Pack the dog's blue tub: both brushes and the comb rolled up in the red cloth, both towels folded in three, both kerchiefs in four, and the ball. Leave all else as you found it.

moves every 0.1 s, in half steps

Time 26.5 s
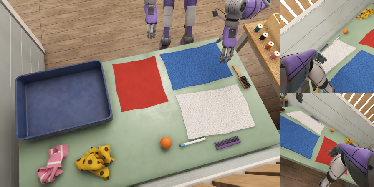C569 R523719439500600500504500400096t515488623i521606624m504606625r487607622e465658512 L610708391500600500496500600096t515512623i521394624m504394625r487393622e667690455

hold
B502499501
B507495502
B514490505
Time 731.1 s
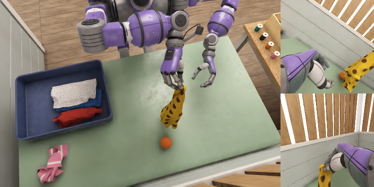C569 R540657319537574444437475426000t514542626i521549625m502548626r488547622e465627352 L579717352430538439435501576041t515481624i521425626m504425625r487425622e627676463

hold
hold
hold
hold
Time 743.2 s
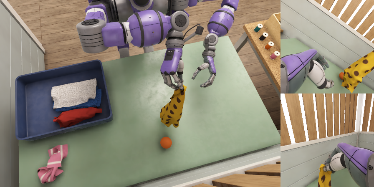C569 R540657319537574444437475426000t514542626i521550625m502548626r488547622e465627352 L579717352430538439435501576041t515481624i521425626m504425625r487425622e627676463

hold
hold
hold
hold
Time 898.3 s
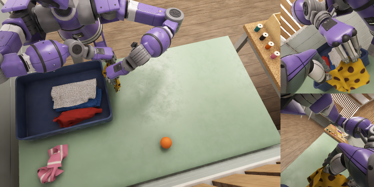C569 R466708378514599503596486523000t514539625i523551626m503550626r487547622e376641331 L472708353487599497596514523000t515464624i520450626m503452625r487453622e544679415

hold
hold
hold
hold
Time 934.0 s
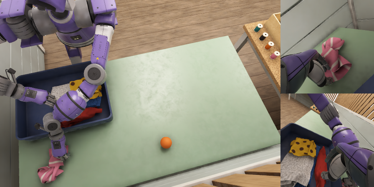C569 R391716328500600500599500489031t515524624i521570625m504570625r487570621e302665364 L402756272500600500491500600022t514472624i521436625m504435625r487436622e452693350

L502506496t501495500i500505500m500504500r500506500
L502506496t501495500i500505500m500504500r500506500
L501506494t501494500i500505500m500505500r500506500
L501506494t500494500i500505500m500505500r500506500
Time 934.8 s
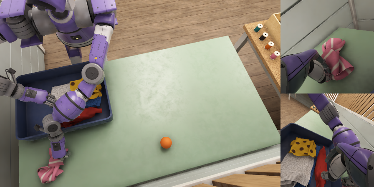C569 R391716328500600500599500489031t515524624i521570625m504570625r487570621e302665364 L402756270500600500491500600001t515463625i521448626m504446625r487451622e450693350

Lt500494500i500505499m500505500
Lt501492500m500505500
Lt501491497i499505498m500502499
Lt503480492i498511495m501505497
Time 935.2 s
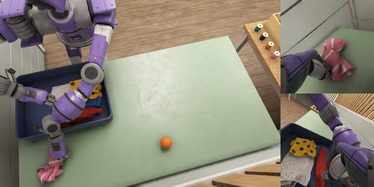C569 R391716328500600500599500489031t515524624i521570625m504570625r487570621e302665364 L402756270500600500491500600000t514462626i521451625m504450626r487453622e449692350

Lt504470487i498516493m501508496
Lt505467485i498518492m501509496
hold
hold
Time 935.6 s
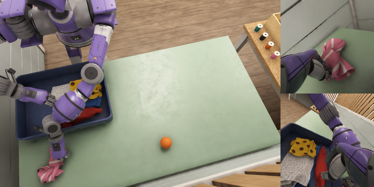C569 R391716328500600500599500489031t515524624i521570625m504570625r487570621e302665364 L402756270500600500491500600000t512457624i521455624m504450626r487453622e449693350

Lm500509495
hold
L503504501
L504486502
L506468501
L503456501e523474487
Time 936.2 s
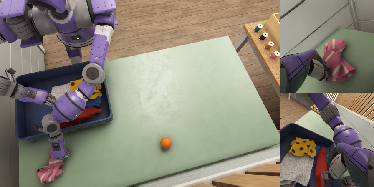C569 R391716327500600500599500489031t515524624i521570625m504570625r487570621e302666364 L403754270501600500491500600000t512455624i521455624m503449626r487453622e452691349

L499452503501500502500
L501452502t507476488
L501456502
L503474501
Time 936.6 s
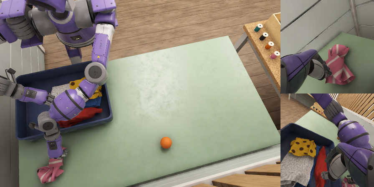C569 R391716327500600500599500489031t515524624i521570625m504570625r487570621e302666364 L403743270500600500491500600000t512453623i521455624m503449626r487453622e456686347

hold
hold
hold
hold
L501480502
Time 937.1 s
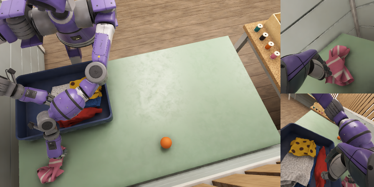C569 R391716327500600500599500489031t515524624i521570625m504570625r487570621e302666364 L403742270500600500491500600000t512453623i521455624m503449626r487453622e456686347

L503458501
L506450498
L509452499
L508452502
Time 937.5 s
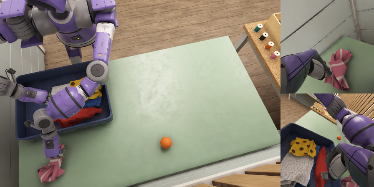C569 R391716327500600500599500489031t515524624i521570625m504570625r487570621e302666364 L404732270500600500491500600000t512453623i521455624m503449626r487453622e459681346

L508450502
L511452502e517468496
L513450501e517460496
L514446503498500501500e521456495
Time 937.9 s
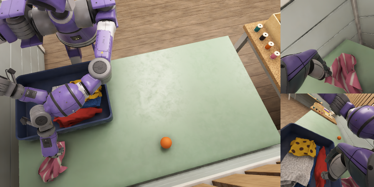C569 R391716327500600500599500489031t515524624i521570625m504570625r487570621e302666364 L407721271500600500491500600000t512453623i521455624m503449626r487453622e462674345

L518444505497500502500e529462497
L523442506495498503500e536470500
L524442508496498505500
L526442506494498506500
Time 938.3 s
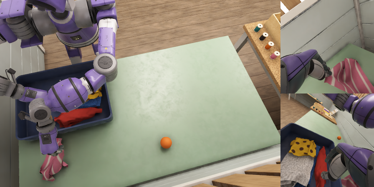C569 R391716327500600500599500489031t515524624i521570625m504570625r487570621e302666364 L411709272497600496490503599000t512453623i521455624m503449626r487453622e470667345

L526444506492498506500
L529444507492498506500
L530446509493498507500
L530446509493498507500
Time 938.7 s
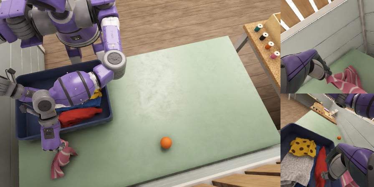C569 R391716327500600500599500489031t515524624i521570625m504570625r487570621e302666364 L417696273492599490488509599000t512453623i521455624m503449626r487453622e479663346

L533448509492498506500
L537446511489498505500
L541444514487496506500
L542446515488496503500
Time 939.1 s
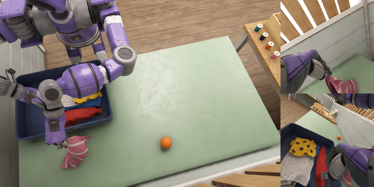C569 R391716327500600500599500489031t515524624i521570625m504570625r487570621e302666364 L425684275488598482485517598000t512453623i521455624m503449626r487453622e489660349

L544448519485496503500
L545450520484496501500
L548452521483496500500
L548454521483496500500
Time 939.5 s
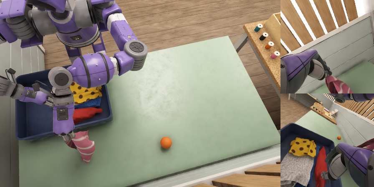C569 R391716327500600500599500489031t515524624i521570625m504570625r487570621e302666364 L435673279488594469482529594000t512453623i521456624m503449626r487453622e499658353

L545458520484496501500
L529474514488496501500
L511492505
hold
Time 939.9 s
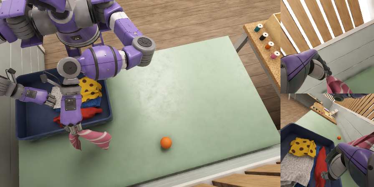C569 R391716328500600500599500489031t515524624i521570625m504570625r487570621e302666364 L441667282488591461480537591000t512453623i521456624m503449626r487453622e506657357

hold
hold
hold
hold
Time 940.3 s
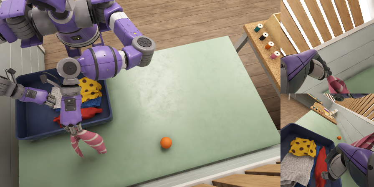C569 R391716328500600500599500489031t515524624i521570625m504570625r487570621e302666364 L441667282488591461480536591000t512453623i521456624m503449626r487453622e506657357

hold
hold
hold
hold
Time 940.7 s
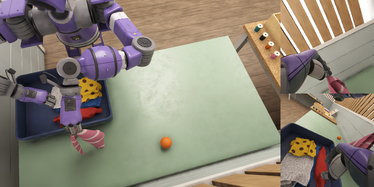C569 R391716327500600500599500489031t515524624i521570625m504570625r487570621e302666364 L441667282488591461480536591000t512453623i521456624m503449626r487453622e505657357

hold
hold
hold
hold
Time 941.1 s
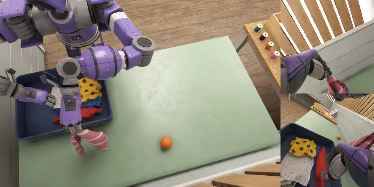C569 R391716327500600500599500489031t515524624i521570625m504570625r487570621e302666364 L441667282488591461480536591000t512453623i521456624m503449626r487453622e505657357

hold
hold
hold
hold
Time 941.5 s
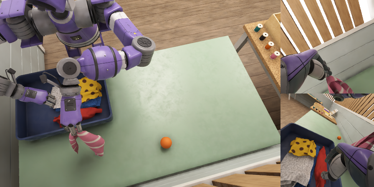C569 R391716327500600500599500489031t515524624i521570625m504570625r487570621e302666364 L441667282488591461480536591000t512453623i521456624m503449626r487453622e505657357

hold
hold
hold
hold
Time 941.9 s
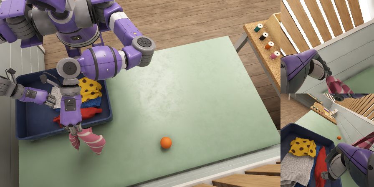C569 R391716327500600500599500489031t515524624i521570625m504570625r487570621e302666364 L441667282488591461480536591000t512453623i521456624m503449626r487453622e505657357

hold
hold
hold
hold
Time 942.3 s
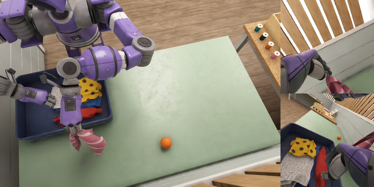C569 R391716327500600500599500489031t515524624i521570625m504570625r487570621e302666364 L441667282488591461480536591000t512453623i521456624m503449626r487453622e505657357

hold
hold
hold
hold
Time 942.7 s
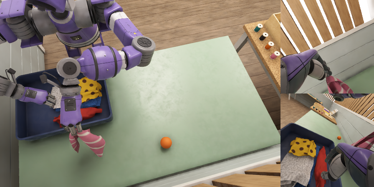C569 R391716327500600500599500489031t515524624i521570625m504570625r487570621e302666364 L441667282488591461480536591000t512453623i521456624m503449626r487453622e505657357

hold
hold
hold
hold
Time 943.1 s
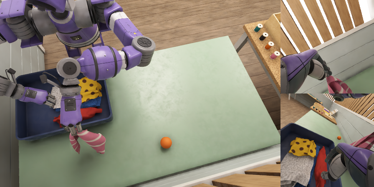C569 R391716327500600500599500489031t515524624i521570625m504570625r487570621e302666364 L441667282488591461480536591000t512453623i521456624m503449626r487453622e505657357

hold
hold
hold
hold
